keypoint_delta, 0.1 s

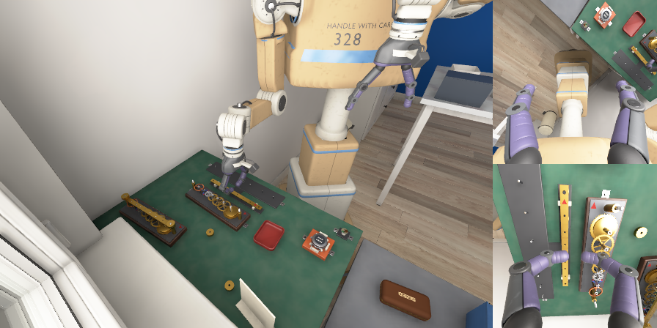R -52 552 532, -3 100 -4, -62 -5 -79, 17, tips 0 -17 130, 0 17 131. L 327 257 535, 0 100 0, -100 0 -5, 126, tips 0 75 146, 0 -74 147. Base. Camera 1448, -2 64 77, 100 2 0

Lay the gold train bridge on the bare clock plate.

R497524522502501503496500496t500500500i500500500 L500500499 B500500500
